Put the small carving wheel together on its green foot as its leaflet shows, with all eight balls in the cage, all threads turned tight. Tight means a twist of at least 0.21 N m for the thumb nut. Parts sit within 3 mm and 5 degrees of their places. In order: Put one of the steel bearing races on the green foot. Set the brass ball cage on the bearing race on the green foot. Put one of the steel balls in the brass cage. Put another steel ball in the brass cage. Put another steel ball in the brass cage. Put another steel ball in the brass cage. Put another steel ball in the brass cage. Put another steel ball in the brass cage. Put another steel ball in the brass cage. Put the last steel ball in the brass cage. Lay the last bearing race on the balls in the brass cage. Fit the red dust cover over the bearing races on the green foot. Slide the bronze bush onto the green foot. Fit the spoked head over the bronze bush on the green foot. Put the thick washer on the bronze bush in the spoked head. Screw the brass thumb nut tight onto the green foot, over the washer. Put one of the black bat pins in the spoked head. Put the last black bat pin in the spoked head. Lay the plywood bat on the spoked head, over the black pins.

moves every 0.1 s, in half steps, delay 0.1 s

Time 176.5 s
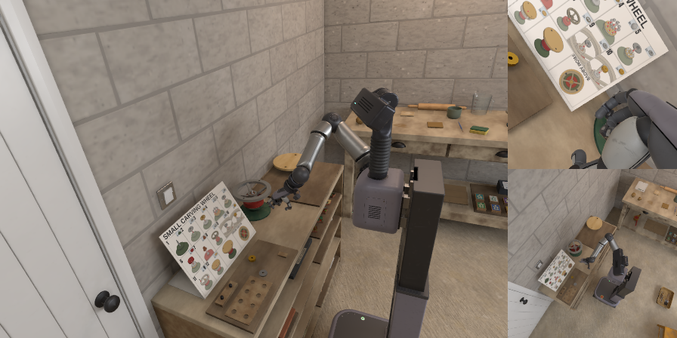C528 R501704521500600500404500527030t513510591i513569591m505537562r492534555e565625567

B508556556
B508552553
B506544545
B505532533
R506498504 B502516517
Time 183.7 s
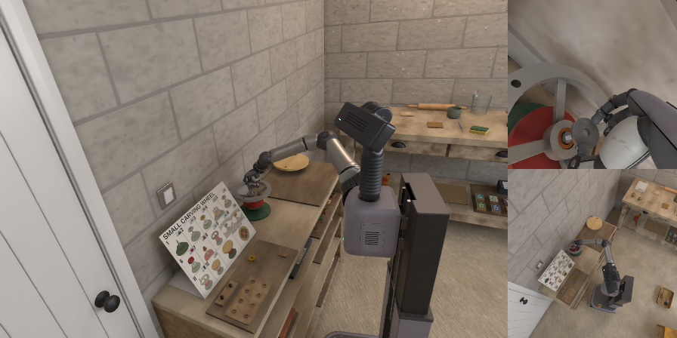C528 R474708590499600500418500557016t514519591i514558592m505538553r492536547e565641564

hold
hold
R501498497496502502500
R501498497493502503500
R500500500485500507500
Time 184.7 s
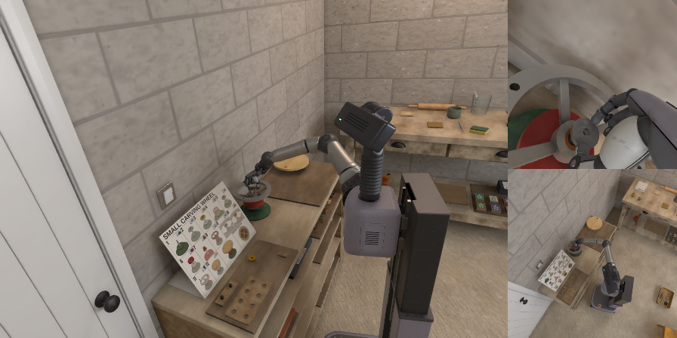C528 R474711590492598482418504558016t514519591i514558592m505538553r492536547e567647567

R499498498
hold
hold
R501498497
hold
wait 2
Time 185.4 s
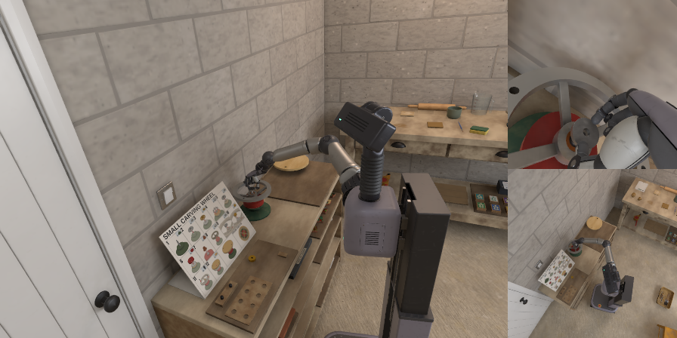C528 R474711590490597479418504558016t514519591i514558592m505538553r492536547e568648567

hold
R503498497
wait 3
R499498498499500498500
hold
R498498501
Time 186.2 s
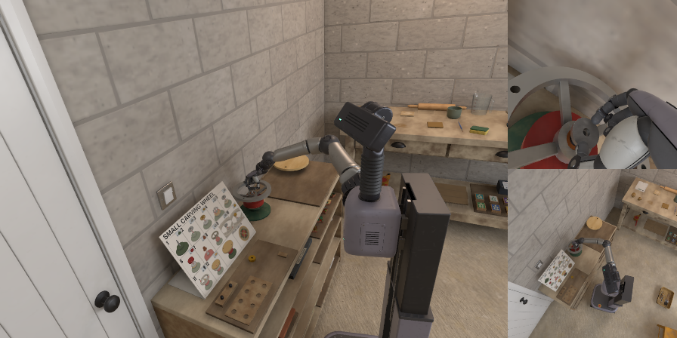C528 R474711590490597479418504558016t514519591i514558592m505538553r492536547e568648567

R500500500
R500502500
R501504497
R501508497
R501510497
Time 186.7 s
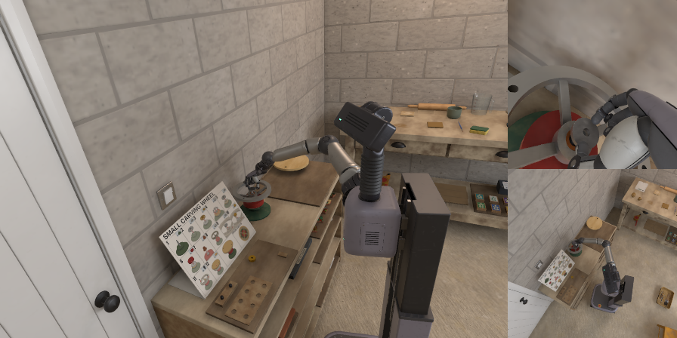C528 R474711590490597479418505558016t514519591i514558592m505538553r492536547e567648567

R501512497
R501512497
R501512497
R501512497
R501512497
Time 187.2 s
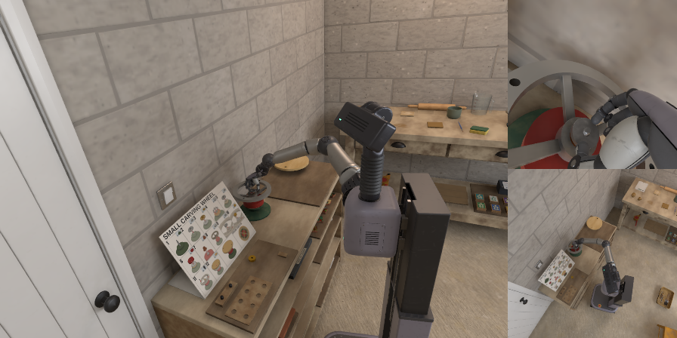C528 R474714590491597479418505558016t514519591i514558592m505538553r492536547e567649567

R501510497
hold
hold
R499502498t499503499i501494498
Rt500501499i501498499
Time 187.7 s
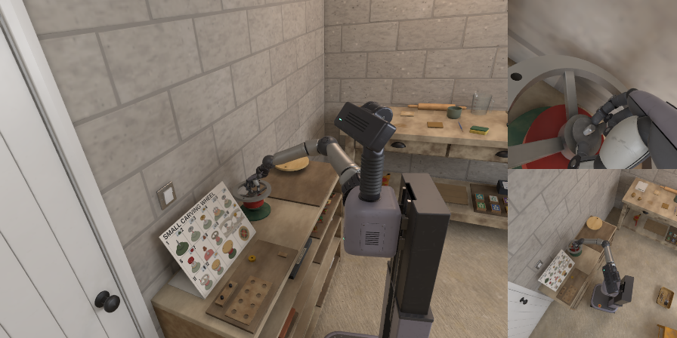C528 R474716590490597479418504558016t514519591i514558592m505538553r492536547e566649567

R499500498t500499500i500501500
R500496496t500498500i500502500
R500484491t499496500i499504500
R500472487t499495500i499505500
R500462480t499494500i499508500m500499504r500499504
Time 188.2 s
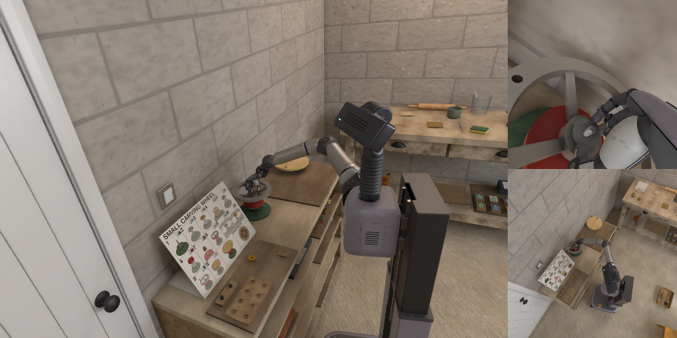C528 R474715590490597479418505558021t513516591i514561592m505538553r492536547e566649567

R500458476m500499506
R500468480m500499506r500500505
Rm500500505r500499505
Rm500500504r500499504
Rr500499503
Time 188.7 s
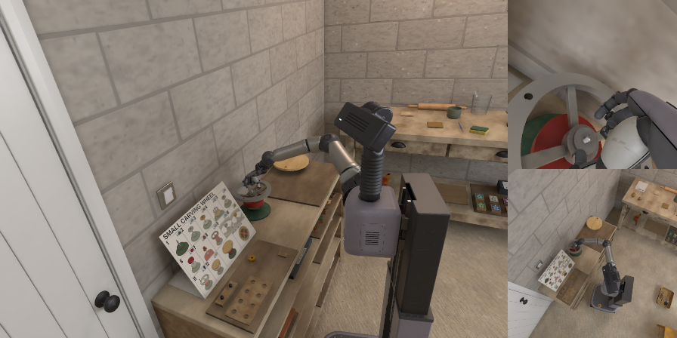C528 R474709586490597479418504558029t513511591i513568592m505536561r492534554e568646567

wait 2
Rt501499503i499502504
Rt502494509i499509510
Rt501486512i499516511
Rt499482509i501514508
Rt499486503i501510502
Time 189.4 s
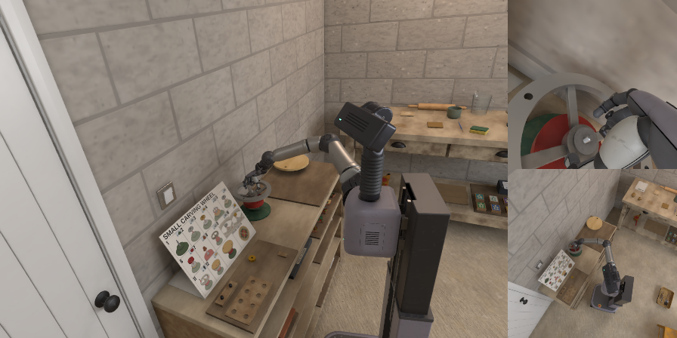C528 R474709586490597479418505558046t514501602i512582603m505536562r492534555e568646567

Ri501504500
Rt500497499
hold
hold
hold
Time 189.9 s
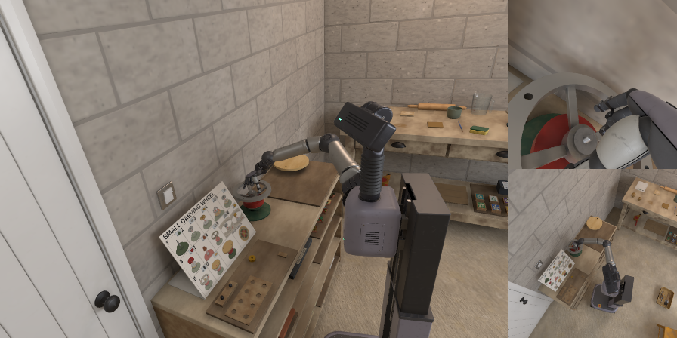C528 R474709586490597479418505558060t513489603i513589604m505536562r492534555e568646567

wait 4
R501478497t500504501i500498500e503504503
R500454496502498499500t500516502i500490502
R500426480504496498500t500517501i500488501
R500418456507496497500t500514501i500486501
R497444420509496496500t500502500i500497500
R497484392509496496500t500512500i500487500m500500499r500500499e503468488
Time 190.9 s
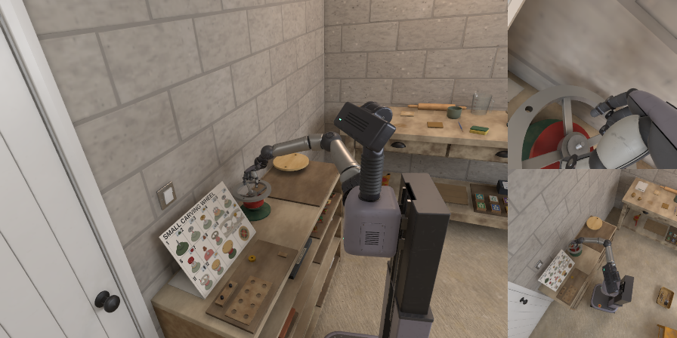C528 R474697582492598481417504556036t513507605i513574606m505536562r492534555e571641565

R496520375507494497500t500502500i500496500m500500501r500500501
R496536370507494497500
R496542370505496498500m500500501r500500501
R498544369505496498500e455468474
R497544367505496498500e445474470
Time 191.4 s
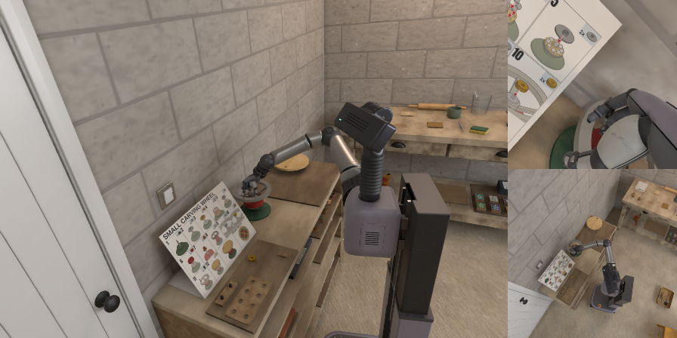C528 R473702555495599487416502553031t513509605i513569606m505536563r492534556e565634561

R496544370505494498500e433476464
R495544368505496498500e425478457
R495544368505496498500e419484451
R497544367508496499500
R496544370506494499500
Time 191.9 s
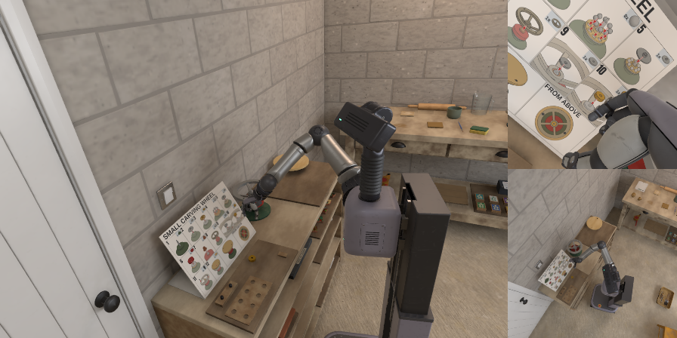C528 R473711530497600492414502551031t513509605i513570606m505536563r492534556e552630553

R497546372505494498500
R496552376505496498500
R497570396507496497500
R497586420507496497500
R498584452505496498500
